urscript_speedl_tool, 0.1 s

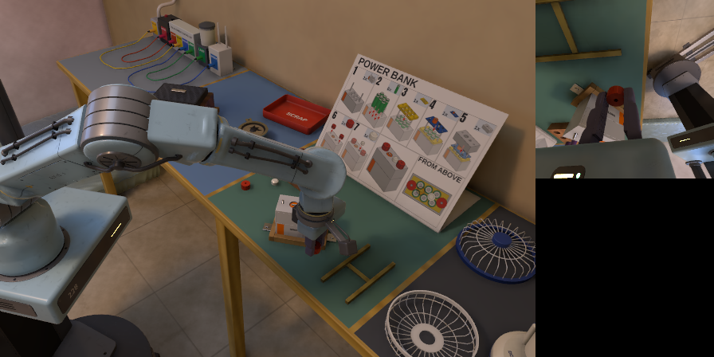R 87 647 576, 0 100 0, -67 0 -74, 22. Base. Camera 725, 0 63 78, 100 0 0

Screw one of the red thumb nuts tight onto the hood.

speedl(in_tool([-0.047, -0.091, -0.144, 0.02, 0.01, -0.59]), a=5)
rq_move(210)
set_base([0.000, 0.000, 0.00])
